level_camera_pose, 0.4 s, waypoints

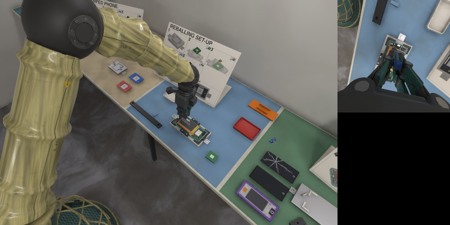R 64 758 544, -1 100 0, 61 1 80, 8. Base. Camera 856, -1 81 58, 100 1 0
R516689386499600500561501580008 B500500500

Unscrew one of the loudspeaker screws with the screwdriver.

R517690388500600500533500595006 B500500501
